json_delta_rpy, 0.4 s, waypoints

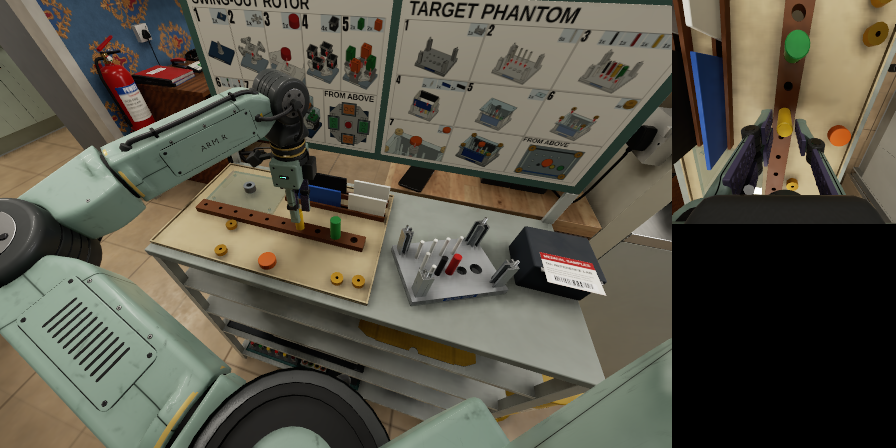R 653 -116 940, 0 0 -100, -84 55 0, 29. Base. Head -23 47. Camera 230 -31 1347, 63 -27 -73, -39 -92 0

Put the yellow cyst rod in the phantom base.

{"arm": {"position": {"x": -0.9, "y": 0.7, "z": -8.3}, "rotation": {"roll": -0.1, "pitch": -0.2, "yaw": 0.0}}}
